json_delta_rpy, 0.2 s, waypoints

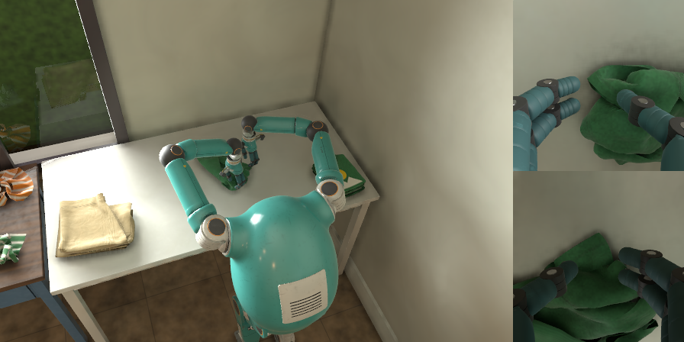R 561 -93 63, -1 -1 -100, -97 -23 1, 38, tips 0 -28 145, 12 27 146, -12 27 147. L 458 18 63, 0 0 -100, 91 41 0, 34, tips 0 26 145, 12 -25 146, -12 -25 147. Base. Camera -726 443 1608, 59 -27 -76, -37 -93 4

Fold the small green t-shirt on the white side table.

{"right": {"position": {"x": 2.9, "y": -0.7, "z": -10.0}, "thumb": {"thumb_x": 0.0, "thumb_y": -0.2, "thumb_z": 0.0}, "index": {"index_x": 0.0, "index_y": -0.4, "index_z": 0.2}, "middle": {"middle_x": 0.0, "middle_y": 0.3, "middle_z": 0.8}}, "left": {"position": {"x": 1.2, "y": 0.8, "z": -10.0}, "grip": 0.26, "thumb": {"thumb_x": 0.0, "thumb_y": -0.2, "thumb_z": -0.3}, "index": {"index_x": 0.0, "index_y": 0.1, "index_z": 0.6}, "middle": {"middle_x": 0.0, "middle_y": 0.0, "middle_z": 0.8}}, "base": {"forward": 0.0, "left": -0.1, "turn_left": 0.0}}
